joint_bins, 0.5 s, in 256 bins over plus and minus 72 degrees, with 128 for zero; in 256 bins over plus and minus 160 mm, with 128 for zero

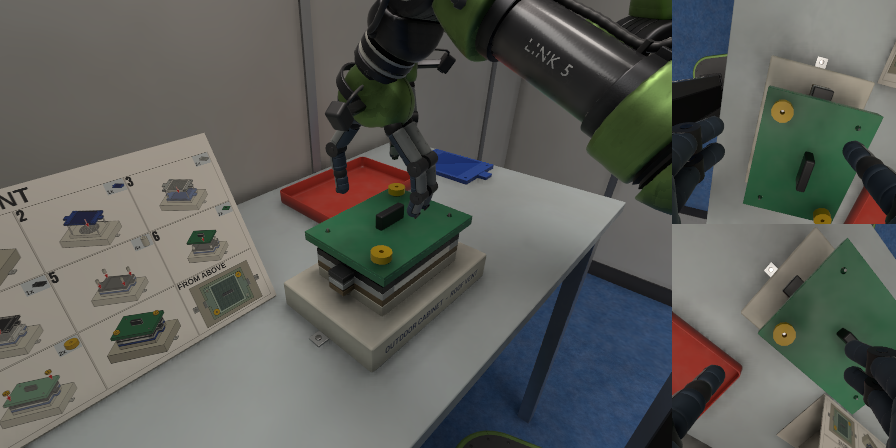R joints -27 -2 117 -39 -108 -107, 424 -114 242, -3 5 -100, -48 87 6, 96, tips 0 -57 145, 12 56 147, -12 56 147. L joints -28 -14 128 -10 -79 -165, 380 81 243, -6 1 -100, 98 -20 -6, 95, tips 0 57 146, 12 -56 147, -12 -56 147. Torso joints 845. Base. Camera 223 491 467, 40 -75 -53, -89 -45 -4

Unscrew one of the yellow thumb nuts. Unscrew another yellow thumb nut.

127 126 117 129 131 147 112 128 142 128 128 115 128 128 115 128 128 125 118 129 142 127 107 128 114 128 128 142 128 128 142 128 128 128 128 128
